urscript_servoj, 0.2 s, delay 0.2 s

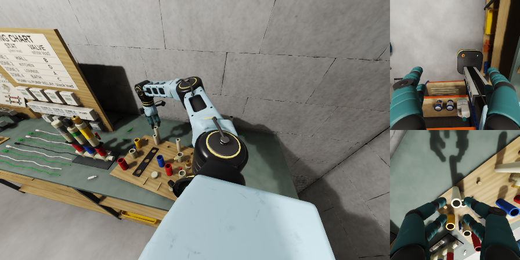R joints 96 69 -114 54 -77 76 24, 472 -594 158, 0 0 -100, -75 66 0, 30, tips 19 -23 131, 19 24 131, -19 23 131, -19 -24 131. L joints 133 78 -95 134 -56 109 -28, 291 259 396, 0 0 -100, 0 -100 0, 112, tips 19 66 131, 19 -66 131, -19 -66 131, -19 66 131. Torso joints 777. Base. Head -74 43. Camera 75 -81 662, 20 -71 -68, -96 -27 0
servoj([1.6696, 1.1995, -1.9867, 0.9424, -1.3447, 1.3346, 0.4273]) # right
rq_move(186) # right
set_thumb([0.019, -0.023, 0.131]) # right
set_index([0.019, 0.024, 0.131]) # right
set_middle([-0.019, 0.023, 0.131]) # right
set_ring([-0.019, -0.024, 0.131]) # right
servoj([2.3286, 1.3537, -1.6665, 2.3400, -0.9847, 1.9039, -0.4898]) # left
rq_move(0) # left
set_thumb([0.019, 0.066, 0.131]) # left
set_index([0.019, -0.066, 0.131]) # left
set_middle([-0.019, -0.066, 0.131]) # left
set_ring([-0.019, 0.066, 0.131]) # left
set_torso([0.777])
set_base([0.000, 0.000, 0.0000])
set_head([-1.2999, 0.7466])

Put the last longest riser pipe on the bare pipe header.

servoj([1.6291, 1.2009, -1.9897, 0.9482, -1.3317, 1.2923, 0.4363]) # right
rq_move(210) # right
set_thumb([0.019, -0.018, 0.131]) # right
set_index([0.019, 0.019, 0.131]) # right
set_middle([-0.019, 0.018, 0.131]) # right
set_ring([-0.019, -0.019, 0.131]) # right
servoj([2.3279, 1.3524, -1.6670, 2.3389, -0.9851, 1.9036, -0.4900]) # left
set_head([-1.2969, 0.7470])
